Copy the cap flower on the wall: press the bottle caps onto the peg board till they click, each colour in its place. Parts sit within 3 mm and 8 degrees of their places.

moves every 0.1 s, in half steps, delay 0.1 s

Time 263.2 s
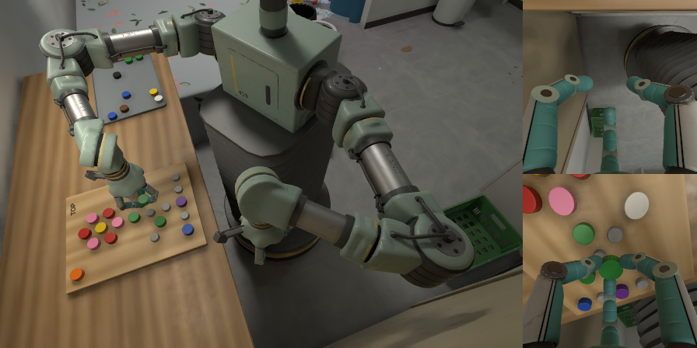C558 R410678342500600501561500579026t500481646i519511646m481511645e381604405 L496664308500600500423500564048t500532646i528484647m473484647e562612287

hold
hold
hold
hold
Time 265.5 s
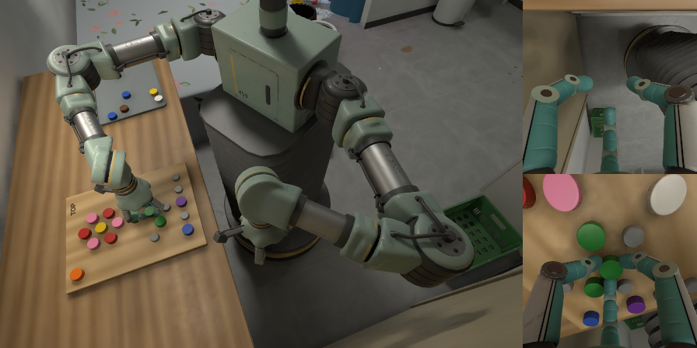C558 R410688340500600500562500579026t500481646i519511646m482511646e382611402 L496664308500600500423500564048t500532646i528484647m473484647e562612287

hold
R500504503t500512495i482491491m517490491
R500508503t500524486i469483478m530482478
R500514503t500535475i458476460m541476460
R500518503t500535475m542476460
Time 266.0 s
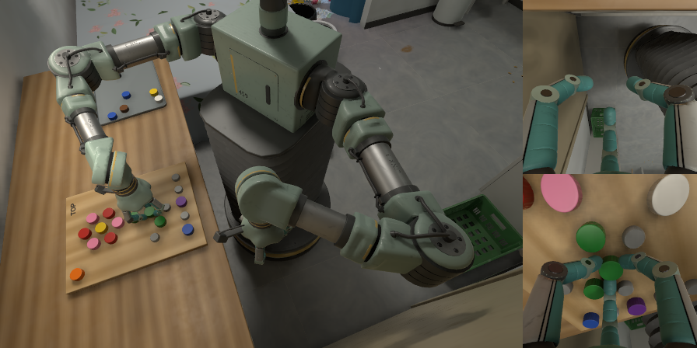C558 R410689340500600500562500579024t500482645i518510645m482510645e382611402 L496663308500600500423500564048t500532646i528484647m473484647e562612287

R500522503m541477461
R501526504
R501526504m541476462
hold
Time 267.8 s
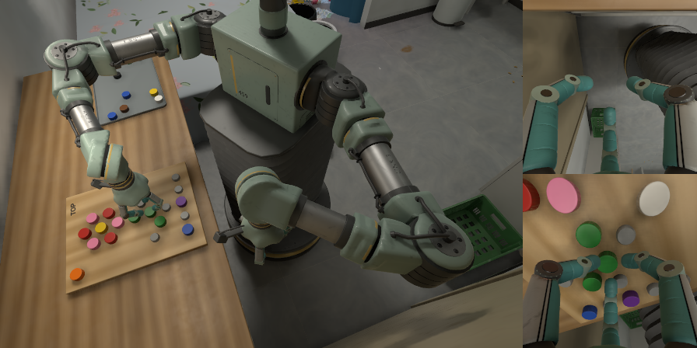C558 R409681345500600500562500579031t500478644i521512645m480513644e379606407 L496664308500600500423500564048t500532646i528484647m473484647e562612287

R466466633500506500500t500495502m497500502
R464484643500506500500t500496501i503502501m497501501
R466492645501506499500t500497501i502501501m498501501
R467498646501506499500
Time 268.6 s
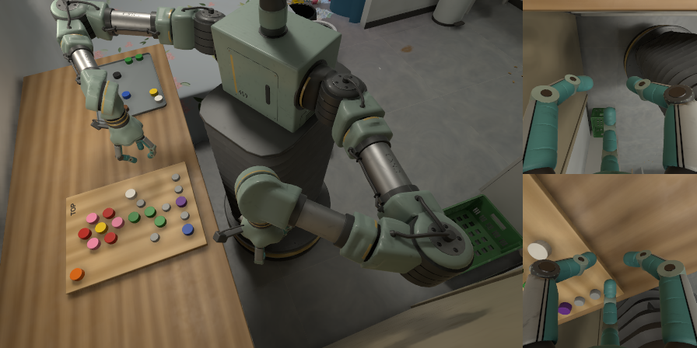C558 R398677390500600500567500574040t500472646i524514646m476514646e370605454 L496663309500600500423500564048t500532646i528484647m473484647e562612287

R473498646500506500500
R476498646501506499500
R476498646501508499500
R476498646501508501500
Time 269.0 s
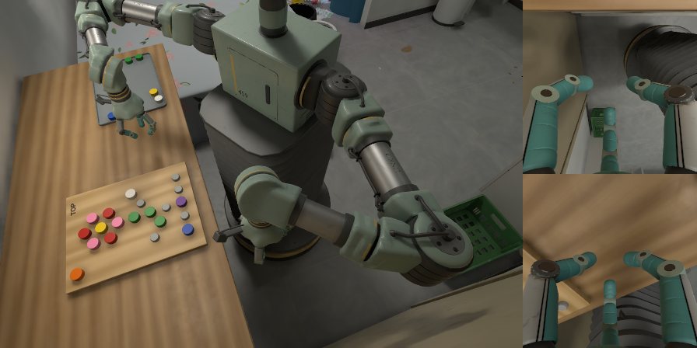C558 R394677414500600500570500571040t500472646i524514646m475514646e376610482 L496663309500600500423500564048t500532646i528484647m473484647e562612287

R477498645501508501500
R478498646501506501500
R481498647501506499500e613584638
R481498647501506499500e623584626
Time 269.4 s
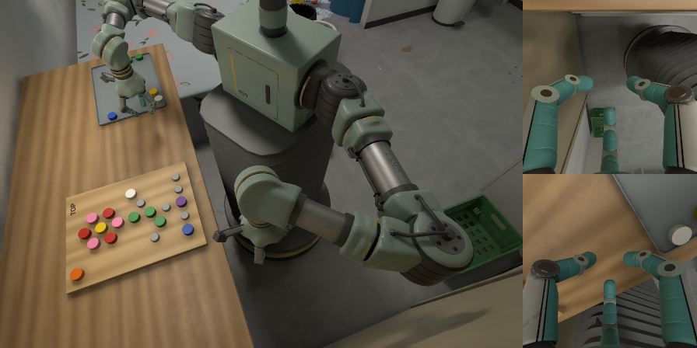C558 R390677438500600499573501569040t500472646i524514646m475514646e392622509 L496663309500600500423500564048t500532646i528484647m473484647e562612287

R483500645501508499500
R483502645501508501500
R484506638
R488514616503506503500
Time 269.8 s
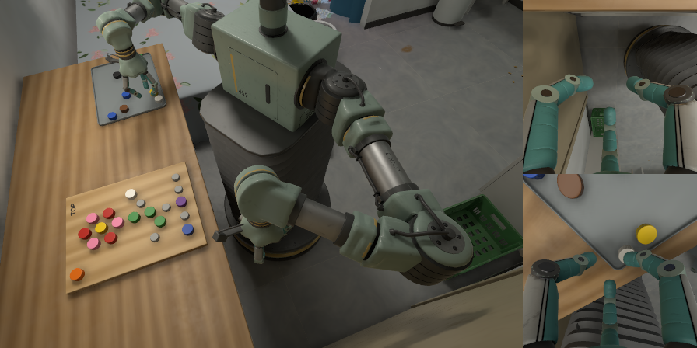C558 R387677462500600499575500566040t500472646i524514646m475514646e414631526 L495663309500600500423500564048t500532646i528484647m473484647e562612287

R492520585e572510536
R494518549
hold
hold
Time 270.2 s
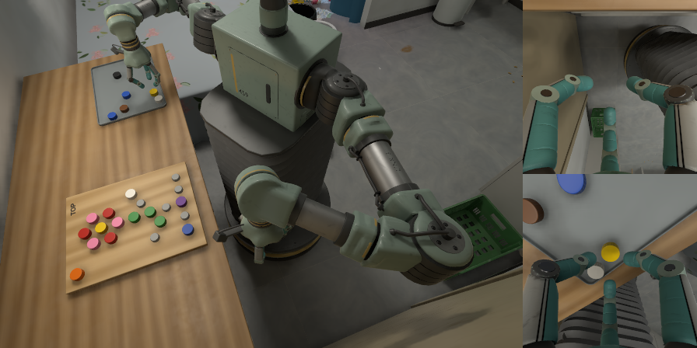C558 R385681473500600500576500564040t500472646i524514646m475514646e424633531 L496663309500600500423500564048t500532646i528484647m473484647e562612287

hold
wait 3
R504496499
hold
hold
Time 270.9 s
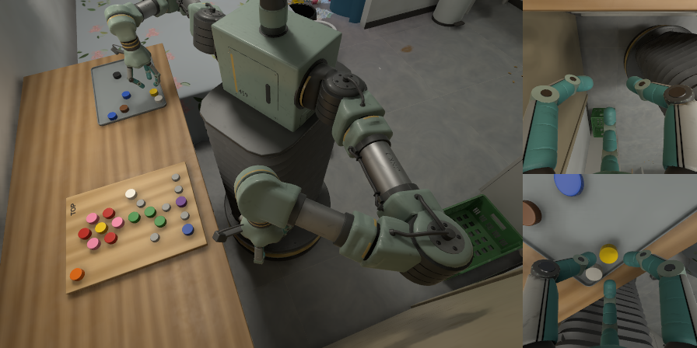C558 R385681473499600500577500564040t500472646i524514646m475514646e424633531 L495663309500600500423500564048t500532646i528484647m473484647e562612287

hold
R501498499
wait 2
R504516499
R504534499
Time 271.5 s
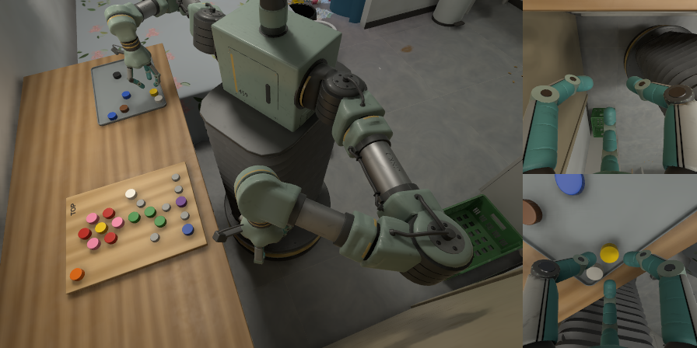C558 R385681472499600500577500564040t500472646i524514646m475514646e423633531 L495663309500600500423500564048t500532646i528484647m473484647e562612287

R504550499
R503550500t500503500i497498500m503498500e506524497
R503542500t500504500i496498500m504498500
R503528500i496498500
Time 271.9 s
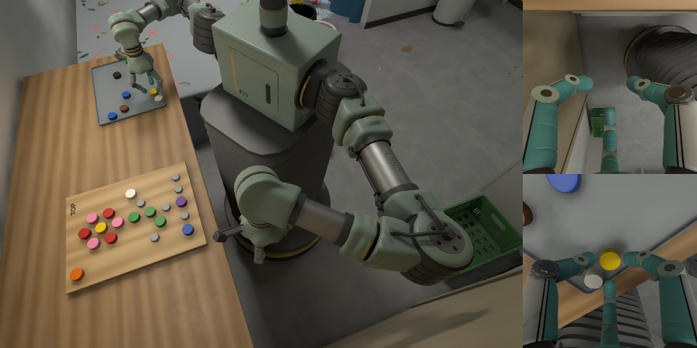C558 R386688472500600500577500564038t500473646i523513646m476514646e425636530 L495663309500600500423500564048t500532646i528484647m473484647e562612287

R503516500t500504500i496498500m504498500
Rt500504500i496498500m504498500
Rt500504500
R501498501t500501499i498499499m502499499
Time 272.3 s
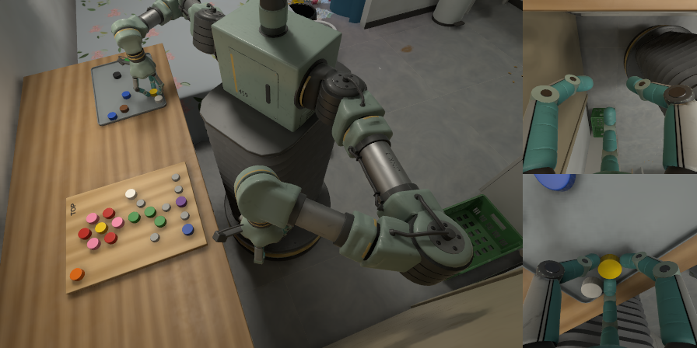C558 R386691472499600500577500564030t500477646i520511647m480512646e425637530 L496663309500600500423500564048t500532646i528484647m473484647e562612287

R501496501t500505498i492495497m507496497
R501492501t500509496i487493494m512493494
R503474500t500510496i487492493m513492494
R503454494m512493494
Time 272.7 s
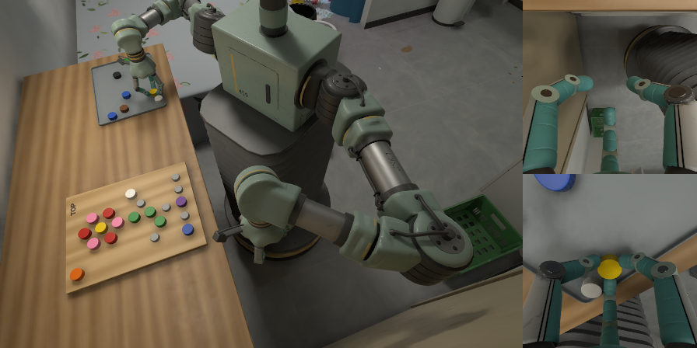C558 R386690472499600500577500564026t500479646i518510646m482511646e425637530 L495663309500600500423500564048t500532646i528484647m473484647e562612287

R505430470500498500500i488493494
R506420439500494500500e429470471
R509432404500488500500i488494494e397472449
R509454379500484500500e374468424
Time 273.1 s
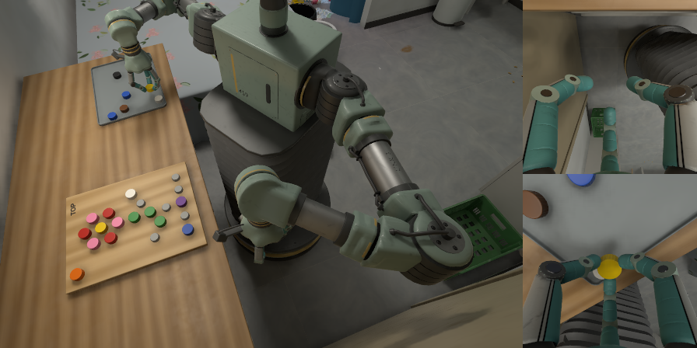C558 R386679464499600500575501566026t500479646i518510646m482511646e416632527 L496663309500600500423500564048t500532646i528484647m473484647e562612287

R513478365500482497500e364460405
R514490358500482500500
R517494358500482500500
R519496359500482500500
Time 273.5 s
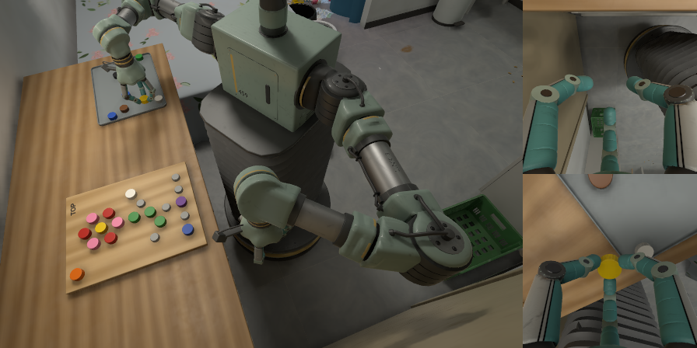C558 R388677441499600501568500574026t500479646i518510646m482511646e394624511 L495663309500600500423500564048t500532646i528484647m473484647e562612287

R520496358499482499500
R522498356499482499500
R524500356497482500500
R529500355497480500500
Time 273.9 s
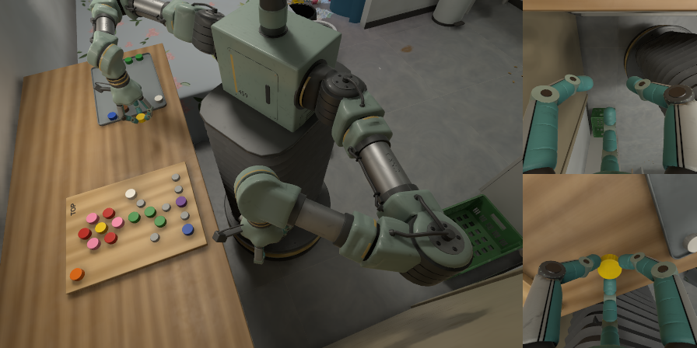C558 R390677421500600501561499580026t500479646i518510646m482511646e381612493 L495663309500600500423500564048t500532646i528484647m473484647e562612287

R530500357497480500500e453452330
R530498357497480500500
R531498358499482499500
R534498358499482499500
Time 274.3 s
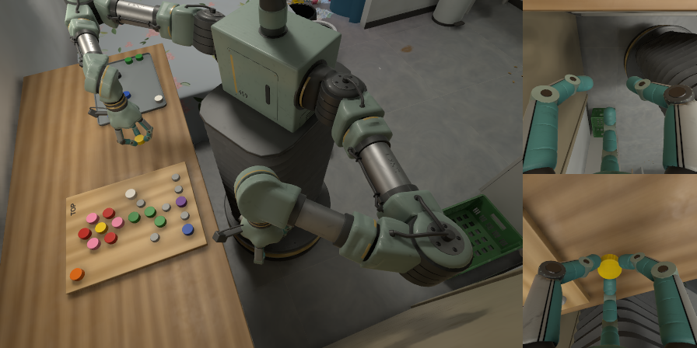C558 R395677395499600501550499586026t500479646i518510646m482511646e371602458 L496663309500600500423500564048t500532646i528484647m473484647e562612287

R536498360499482499500
R536498360497480500500
R537498361497480500500
R540498361497480500500
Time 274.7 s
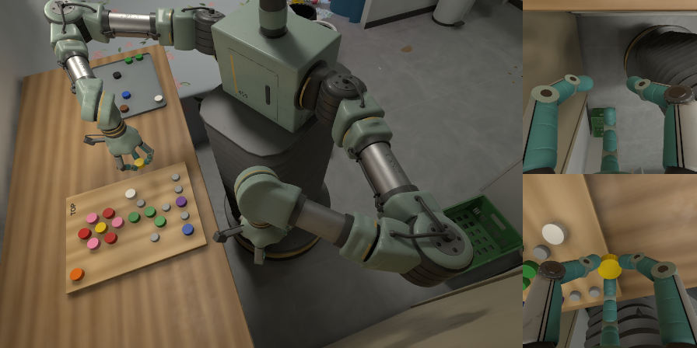C558 R400677374500600501542499591026t500479646i518510646m482511646e371601439 L496663308500600500423500564048t500532646i528484647m473484647e562612287

R544498363497482500500
R547496363499482501500
R548498364500482500500
R548498364500480500500
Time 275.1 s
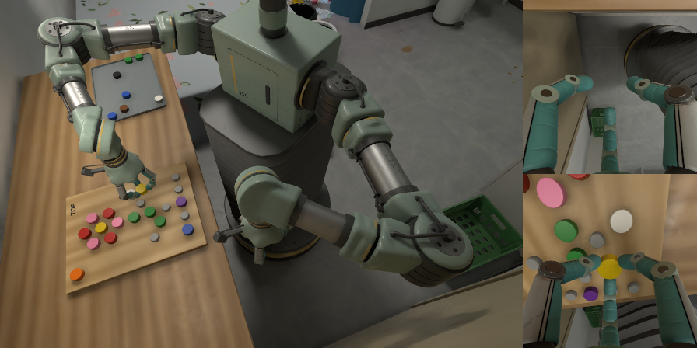C558 R408677348500600501531499595026t500479646i518510646m482511646e379601410 L496664308500600500423500564048t500532646i528484647m473484647e562612287

R549500369499480499500m510493495
R549500377497482500500
R543504397497484500500
R534506422497488500500
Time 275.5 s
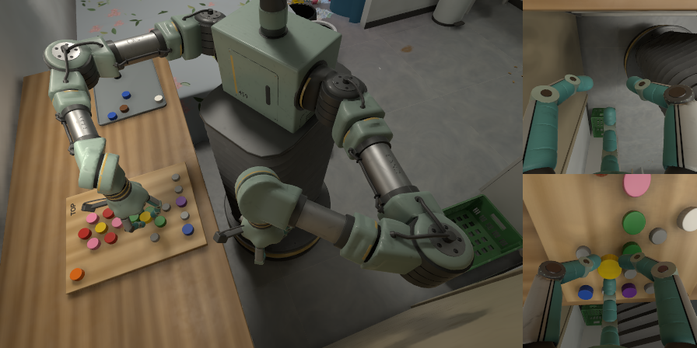C558 R415677329500600501522499598026t500479646i518510646m481510646e387602395 L496664308500600500423500564048t500532646i528484647m473484647e562612287

R520506457
R510502482
hold
R500498503499500501500
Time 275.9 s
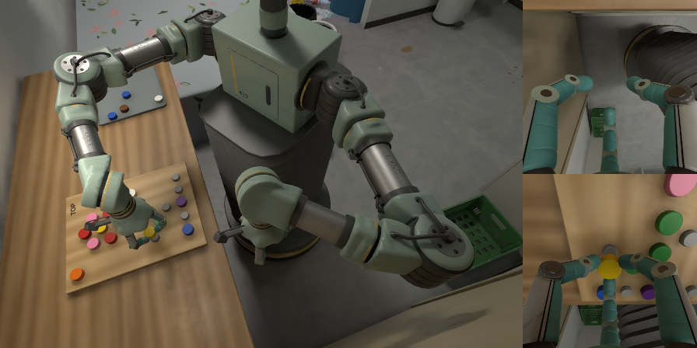C558 R418679321500600500518499598026t500479646i518510646m481510646e394604386 L496664308500600500423500564048t500532646i528484647m473484647e562612287

hold
R500498503
R497504503
R496518504
